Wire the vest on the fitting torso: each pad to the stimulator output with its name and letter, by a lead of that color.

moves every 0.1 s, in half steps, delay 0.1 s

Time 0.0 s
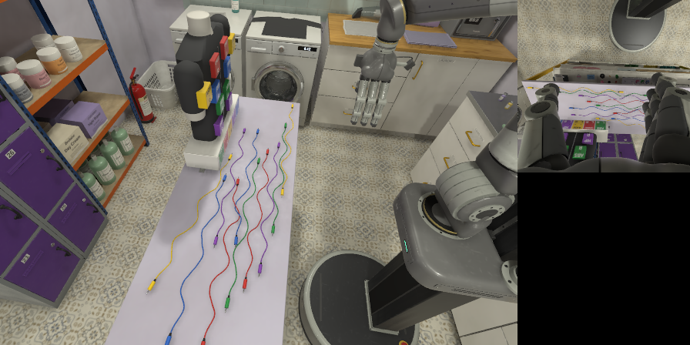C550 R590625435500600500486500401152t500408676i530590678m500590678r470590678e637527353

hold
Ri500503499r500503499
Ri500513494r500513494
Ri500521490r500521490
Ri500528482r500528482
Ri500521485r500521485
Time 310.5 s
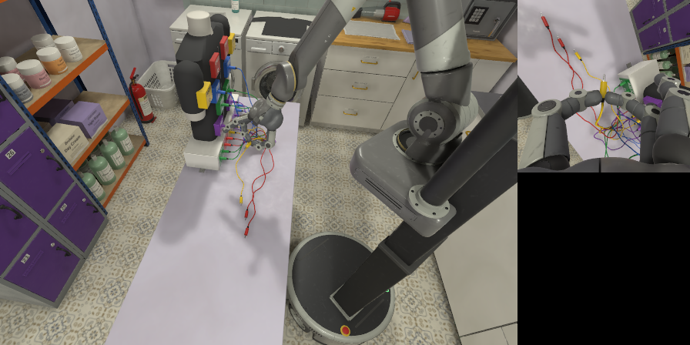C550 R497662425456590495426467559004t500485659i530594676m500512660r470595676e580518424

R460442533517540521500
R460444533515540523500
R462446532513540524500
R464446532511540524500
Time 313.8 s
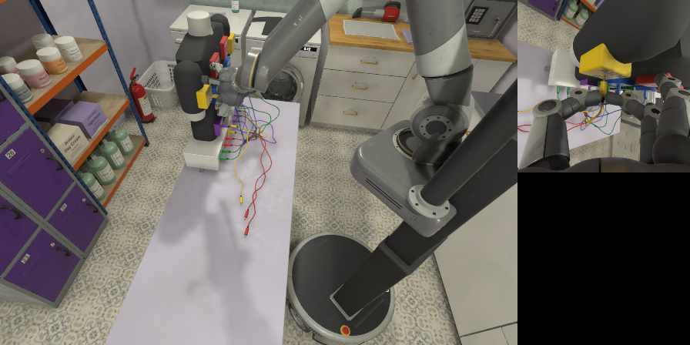C550 R470630444454566559506436576003t500485659i530594676m500512661r470595676e573516409

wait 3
R498498498498502502500
hold
R498498498500500500500
hold
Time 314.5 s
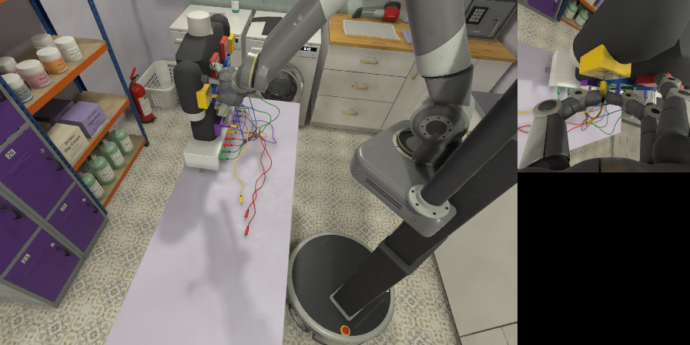C550 R470630444454566559507436577003t500485659i530594676m500512661r470595676e573516409

R496500501
R494500501
R492500500
R492498500
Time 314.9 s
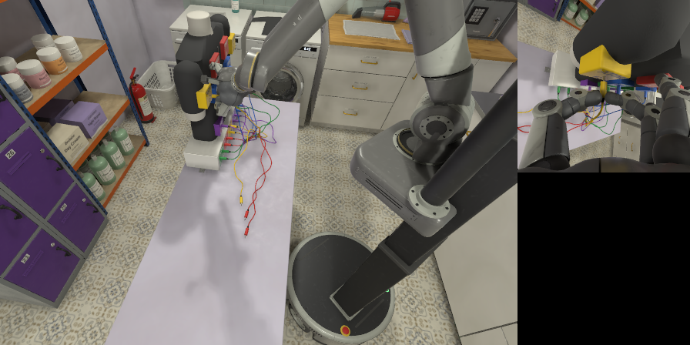C550 R470630444454566559506436577003t500485659i530594676m500512661r470595676e573516410

R492500500
R494500499
R494498499
hold
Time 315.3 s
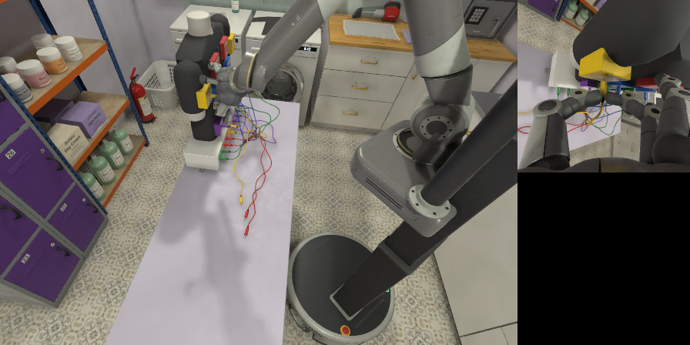C550 R469630444454566559506436577003t500485659i530594676m500512661r470595676e572516410

hold
R496500501
R500500500
hold
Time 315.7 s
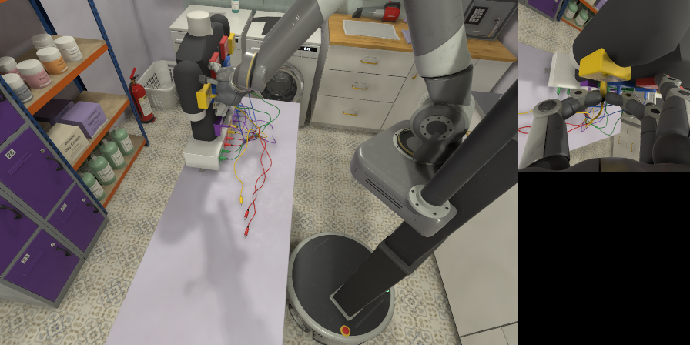C550 R469630445454566559506436577003t500485659i530594676m500512661r470595676e572516410

hold
Rt500511493m500484492
Rt500500499m500499500
Rt500498500m500501500
Rt500497500m500503500
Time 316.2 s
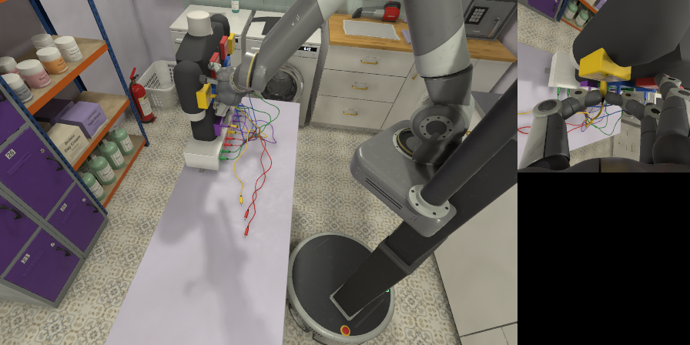C550 R469630445454566559506436577003t500485659i530594676m500512661r470595676e572516410

Rt500496500m500505500
Rt500495500i500510495m500505500r500510495
Rt500497499i500520489r500519489
Rt500499499i500518490m500502499r500520489
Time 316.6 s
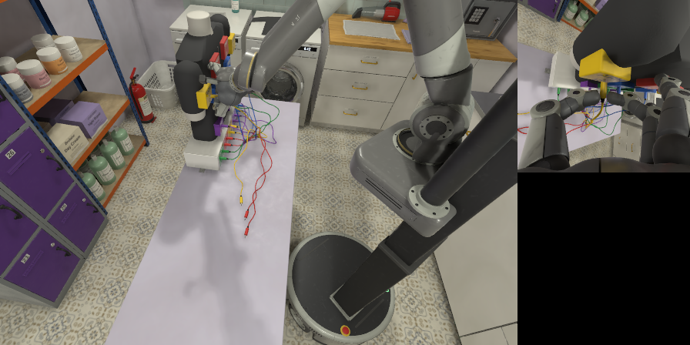C550 R469630444454566559506436577011t500481659i530596675m500516661r470596676e572516410

Ri500519487r500519487
Ri500512491r500513491
R502502502501500504500i500510493r500509493
R505506505502498508500i500506496
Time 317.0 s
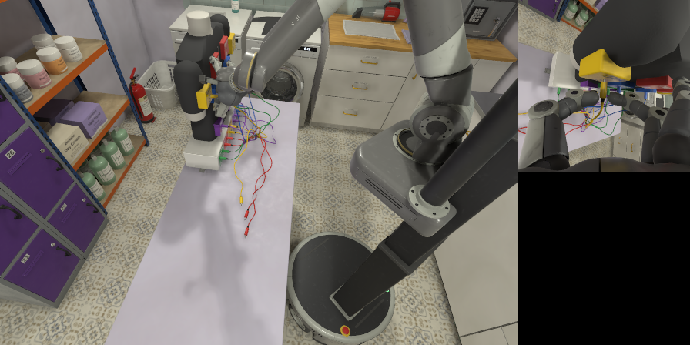C550 R469630444454566559506436577014t500480658i530618662m500517660r470619662e572516410

R510510508502496512500r500502498
R512510510500496512500i500501499
R509508506500498510500r500502498
Ri500502498
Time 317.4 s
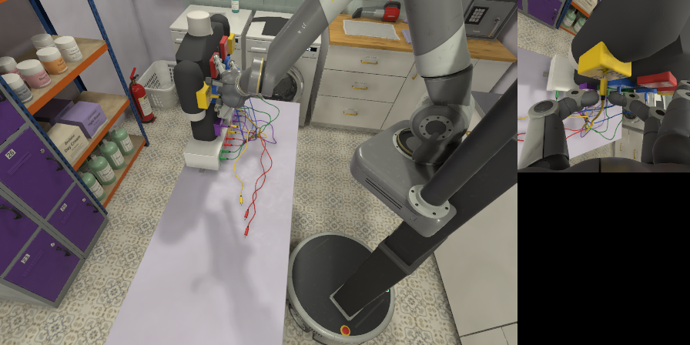C550 R470632446448562559509436576014t500480658i530623658m500517660r470622659e573516411

hold
Ri500503497
R500500500
Rt500505500i500502498m500495500r500502498
hold
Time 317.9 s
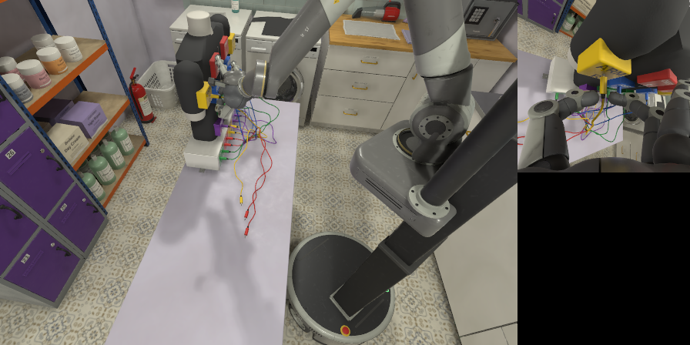C550 R471633446446560559511436576014t500480658i530622659m500517660r470623659e573516411

Rt500505500m500495500
Rt500504500i500503497m500495500
Rt500499500m500495500
Rt500499499m500499499
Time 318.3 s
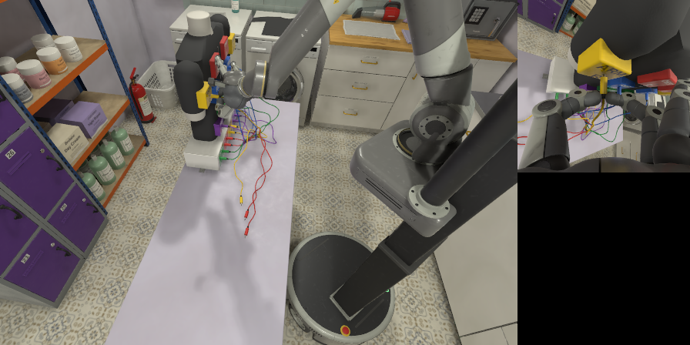C550 R471633446446560559511436576005t500484658i530622660m500513660r470622660e573516411

Rt500506496i500501499m500489493r500501499
Ri500499500m500491494r500498501
Ri500498501m500490494r500497502
R498498500t500508496i500499501m500489494r500498502
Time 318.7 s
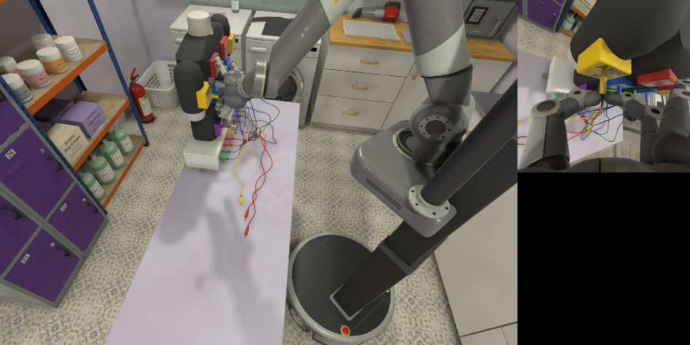C550 R471633446446560559511436576003t500484658i530619662m500511660r470620661e573516411

R492498502i500499500m500488493r500499500
R486498501i500499501m500487493r500499501
R480498500t500509495i500497502m500487492r500498501
R474500501i500494504m500486492
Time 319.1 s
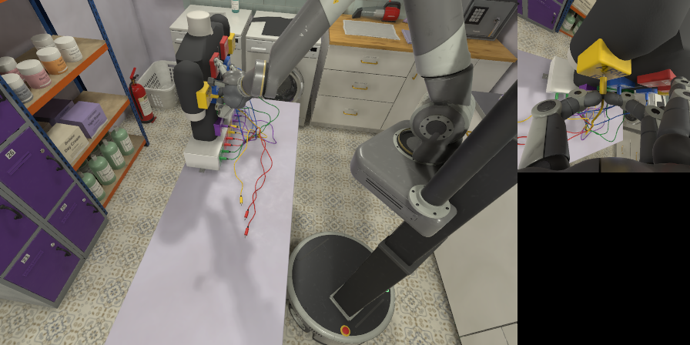C550 R470633446446561559511436576003t500484658i530615665m500511660r470613667e572517411

R472500502t500509495i500497502
R476500501t500510495i500497502m500485491r500497502
Ri500498501m500484491r500496503
R476498501m500483491
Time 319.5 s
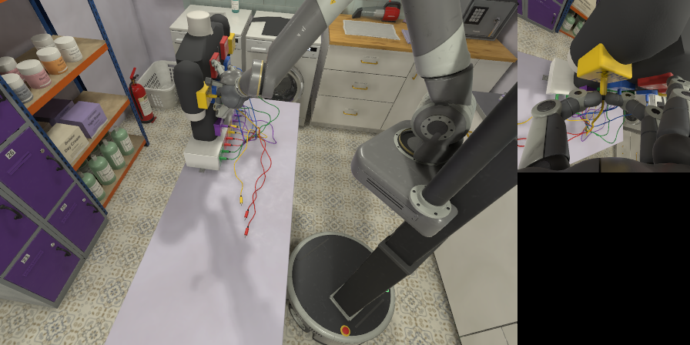C550 R469633446446561559511436576003t500485657i530611668m500511659r470612667e571518412

R484498501t500511495r500498501
R498496500i500497501m500482490
R504496501
R504498501t500512493i500497502m500480488r500498501
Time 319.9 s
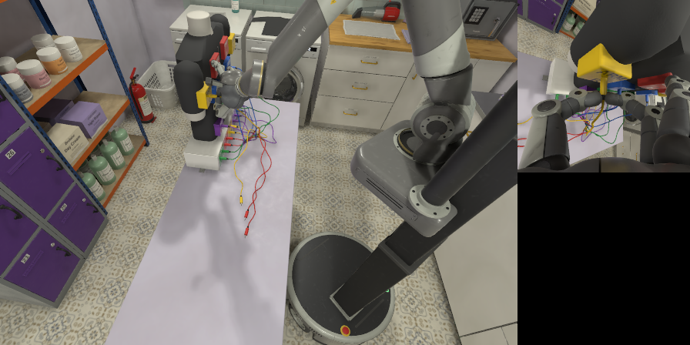C550 R469633446446560559511436576002t500485657i530608670m500511660r470608670e572517411

Rt500513492i500498501m500479487r500497502
hold
Rt500515491i500497501m500478485r500496502
hold
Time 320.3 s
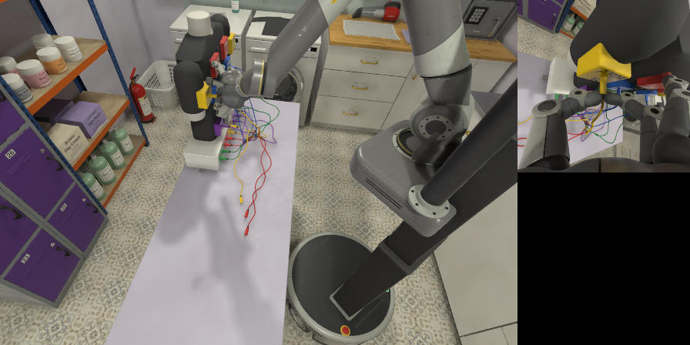C550 R469632446446560559511436576002t500485658i530604671m500510660r470606671e572517411

Ri500498501m500477484
R504498501t500516490i500498501m500476483r500498501
hold
Rt500517489i500498502m500475482r500497501
hold
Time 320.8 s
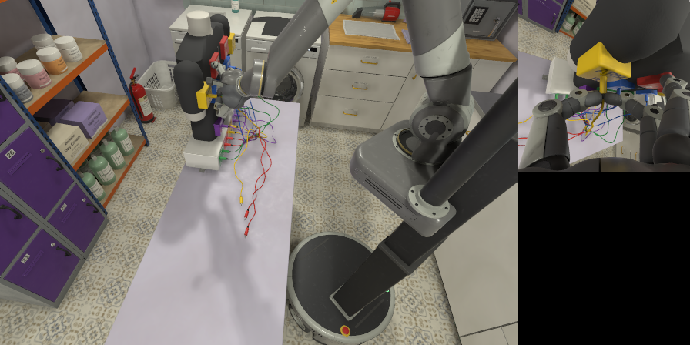C550 R469632446446561559511436576001t500486658i530601672m500510660r470602673e572517411

Ri500497502m500474481r500497501
Rt500517489
Rt500512492i500505497m500481487r500506497
Rt500502497i500516490m500496495r500517490
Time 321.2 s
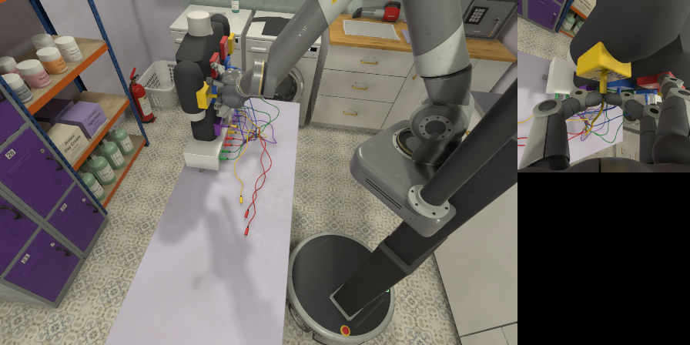C550 R469633446446561559511436576001t500486658i530599675m500510660r470599674e572517411

Rt500494500i500516490m500507499r500518489
Rt500493501i500516489m500509500r500516489
Rt500493501i500513490m500510501r500512491
Rt500496500i500510492m500506501r500509493
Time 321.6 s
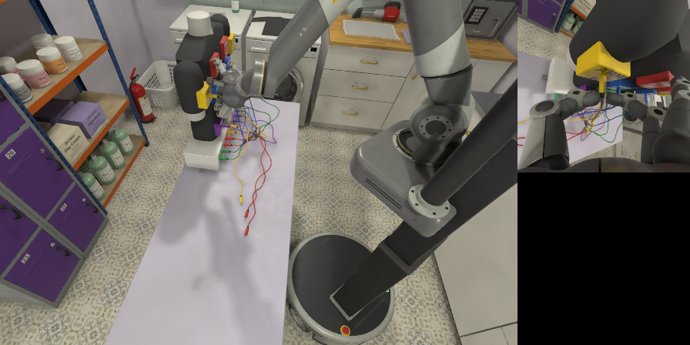C550 R470632446446560559511436576008t500482658i530614665m500514659r470616664e572517411

Rm500502500r500505496
R502498498t500500499m500499500
R508490488500498500500
R515482474502494498500
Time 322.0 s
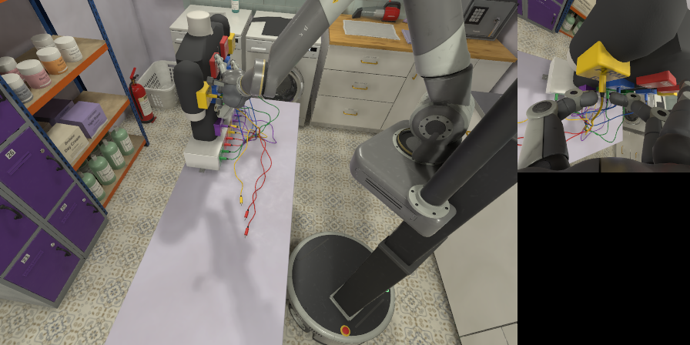C550 R470632446446560559511436576017t500479657i530624657m500519660r470624657e573516411

R522476448501486494500
R525476425498478490500t500500501
R523484405497472486500
R521500394495468485500
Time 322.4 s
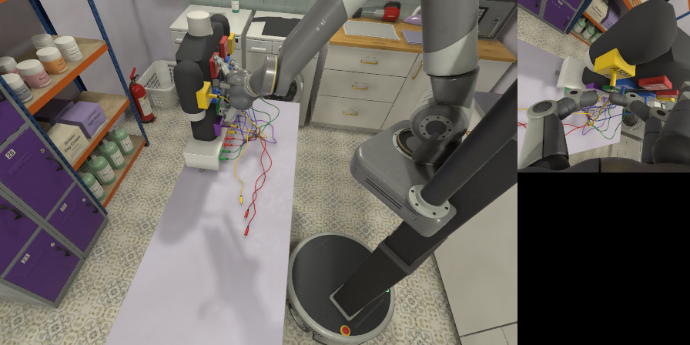C550 R475627433442563551498436577016t500479658i530624657m500518660r470625657e580511405

R518520392494466483500
R518538398494466483500
R518558408490466484500
R516576421488466482500e471518528
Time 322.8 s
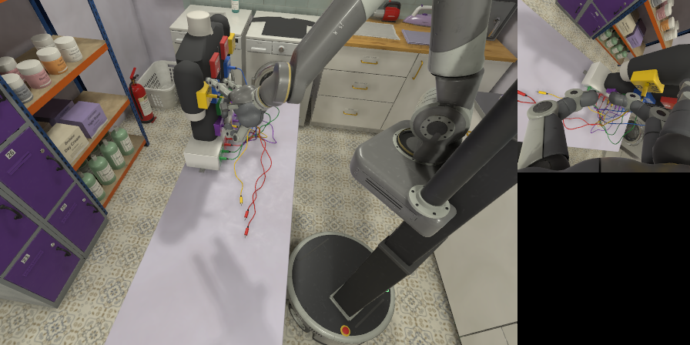C550 R478631412440571536474439575016t500479658i530624657m500518660r470625657e585508399

R516592438486464482500e458530552
R517602456483462485500e450542576
R517606474479460488500e453558606
R516604489477460488500e460576631
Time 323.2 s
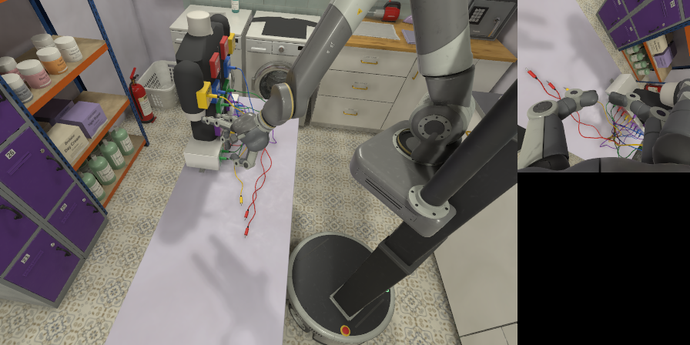C550 R483654396443582509444453568016t500479658i530624657m500518660r470625657e576514409

R515600503475460489500
R513598514476460491500
R513602522474458493500
R513606532472454494500
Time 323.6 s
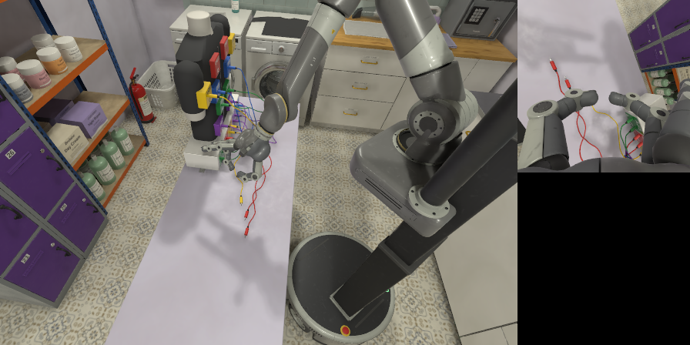C550 R486676395452585479421469553016t500479658i530624657m500518660r470625657e568532435

R513610544474452491500
R515612552476454491500
R514602548478460492500
R515586542485470495500
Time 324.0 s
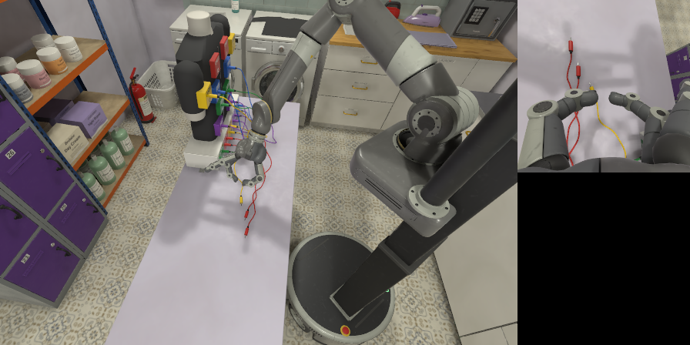C550 R489699404470581449405482527016t500479658i530624657m500518660r470625657e564558454

R512560528491482498500
R504528511
hold
hold
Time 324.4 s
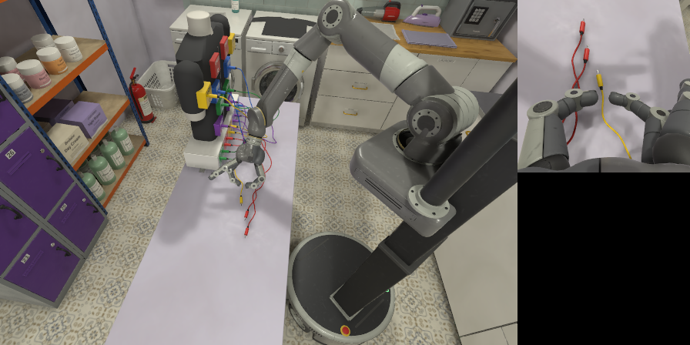C550 R491710408478578441403485517016t500479658i530624657m500518660r470625657e561574459

hold
hold
hold
R498498498
hold
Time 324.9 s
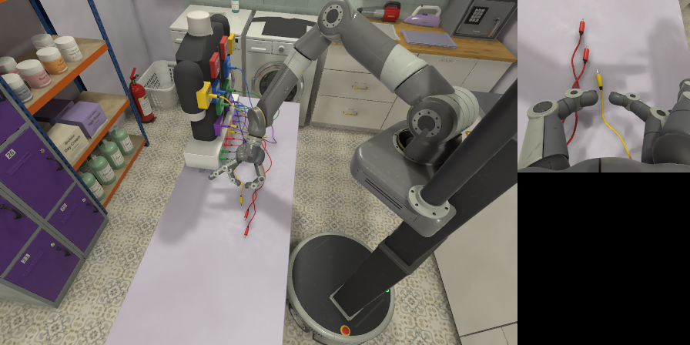C550 R491709408478578441403485517016t500479658i530624657m500518660r470625657e561574459

hold
hold
R496522480
R492544463
R495546464
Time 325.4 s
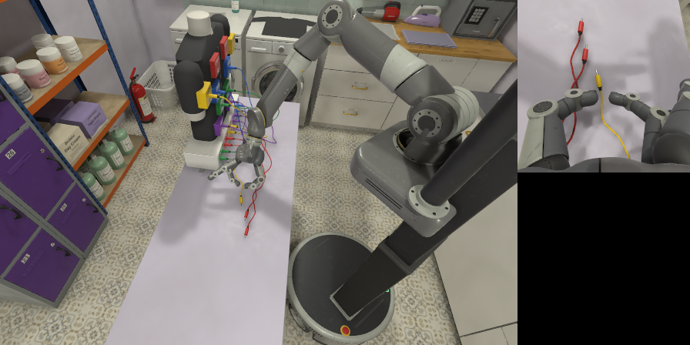C550 R490711407478578441403485517016t500479658i530624657m500518660r470625657e560575459

R496536478
R500524490
R502518498
R500510500
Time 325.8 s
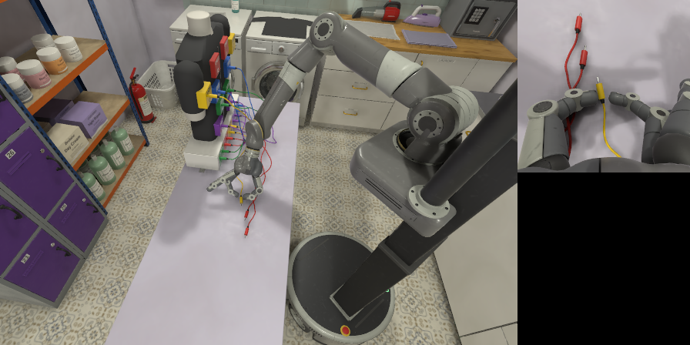C550 R489719401478578441403485517016t500479658i530624657m500518660r470625657e556583458

hold
hold
R500504500500500500500t500505500m500495500
hold
